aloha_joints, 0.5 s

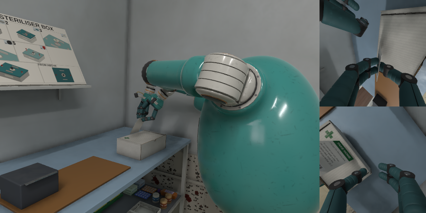R joints 72 47 -43 68 -107 87 -117, 621 -231 158, 21 17 -96, 83 -55 9, 26, tips 0 -22 146, 12 21 147, -12 21 146. L joints 107 1 -85 60 -120 88 -92, 545 -137 185, 61 22 -76, -78 0 -63, 0, tips 0 19 143, 12 6 143, -12 6 144. Torso joints 484. Base. Camera -129 742 398, 54 -83 -14, -84 -55 5
[1.861, 0.009, -1.480, 1.040, -2.102, 1.541, -1.601, 0.00, 0.000, 0.019, 0.143, 0.012, 0.006, 0.143, -0.012, 0.006, 0.144, 1.264, 0.814, -0.748, 1.195, -1.865, 1.515, -2.036, 0.20, 0.000, -0.022, 0.146, 0.012, 0.021, 0.147, -0.012, 0.021, 0.146, 0.484, 0.000, 0.000, 0.000]

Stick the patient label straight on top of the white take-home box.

[1.820, 0.004, -1.546, 1.164, -2.173, 1.555, -1.445, 0.00, 0.000, 0.011, 0.140, 0.012, 0.012, 0.140, -0.012, 0.014, 0.139, 1.263, 0.796, -0.765, 1.235, -1.897, 1.522, -1.907, 0.21, 0.000, -0.022, 0.146, 0.012, 0.021, 0.147, -0.012, 0.021, 0.147, 0.484, 0.000, 0.000, 0.000]
